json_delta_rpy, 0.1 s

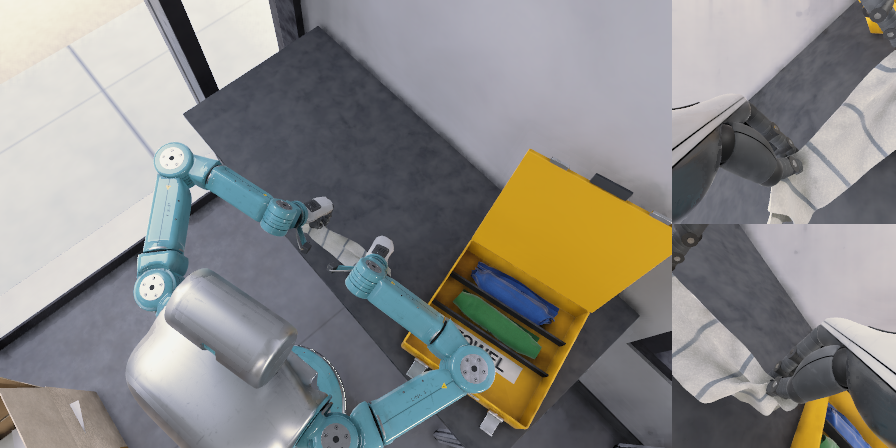R 478 -61 178, 4 0 -100, 98 17 4, 0, tips 15 39 126, 21 51 126, 6 52 125. L 473 124 177, 3 0 -100, -99 11 -3, 0, tips 16 -36 124, 21 -50 126, 7 -47 125. Base. Camera 138 -251 1339, 28 27 -92, 62 -79 -4

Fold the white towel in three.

{"right": {"position": {"x": 9.9, "y": 0.6, "z": -10.9}, "rotation": {"roll": -0.3, "pitch": 0.5, "yaw": 0.0}}, "left": {"position": {"x": 10.2, "y": 0.8, "z": -10.7}}}
